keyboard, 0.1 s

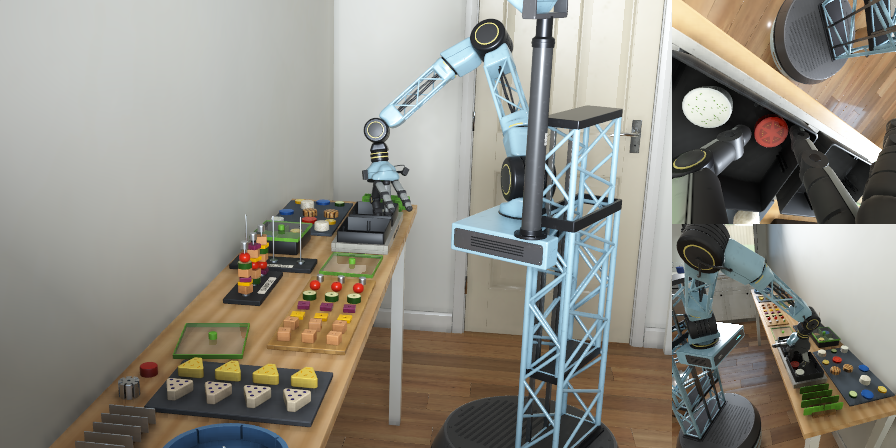R 164 752 2785, 10 96 -27, 34 -29 -90, 52, tips 0 -57 176, 30 126 155, 0 19 191, -30 126 155. Base. Camera 1688, 0 27 96, 100 0 0

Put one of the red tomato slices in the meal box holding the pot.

> a1 r12 z4
